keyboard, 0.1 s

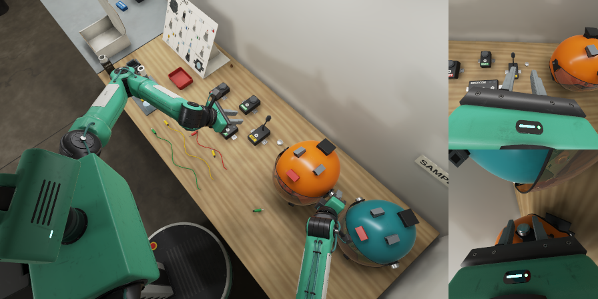R 276 1048 314, 44 62 65, -49 77 -40, 39. L -62 905 591, 68 65 34, 45 0 -90, 33. Base. Camera 1205, -11 89 45, 99 12 0

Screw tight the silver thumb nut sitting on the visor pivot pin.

R> a1 w1 i5 l6
